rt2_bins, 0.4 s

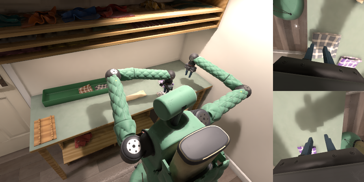R 601 -667 133, 0 0 -100, -100 -7 0, 39. L 519 -337 79, 0 1 -100, 99 -14 0, 30. Base. Camera -263 420 1045, 64 -36 -68, -45 -89 4

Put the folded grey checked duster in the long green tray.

0 128 128 128 128 128 128 165 110 102 114 128 128 150 185 128 128 128
